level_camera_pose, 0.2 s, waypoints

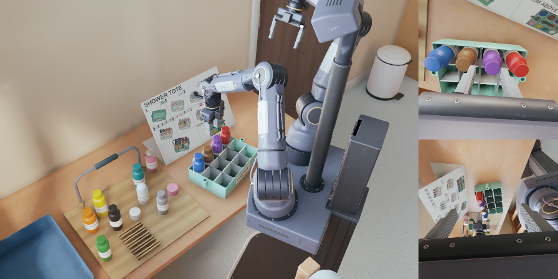R 302 942 1546, -24 92 -30, 77 0 -64, 110. L 7 1215 1311, 0 100 0, 57 0 82, 43. Base. Camera 1412, 0 70 72, 100 0 0
R575736636476592470577500436110 L502804578500600500557500582043 B500500500

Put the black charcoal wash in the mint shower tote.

R575735636476592470577500436110 L479804558500600500557500582052
